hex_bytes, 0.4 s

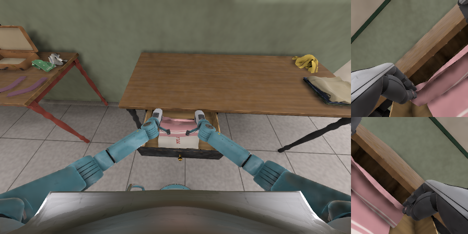R 137 635 426, 2 93 37, 4 -37 93, 0, tips 16 41 123, 22 50 126, 5 39 120. L -98 630 435, 2 93 37, -4 37 -93, 0, tips 14 -37 124, 21 -48 125, 5 -47 124. Base. Head 0 55. Camera 1400, 0 82 57, 100 0 0

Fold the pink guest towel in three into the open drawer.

80D6E983A9307FB7FEFFF8008008008008008008008008007F79278566D27FB802FFF800800800800800800800800800800800800800800
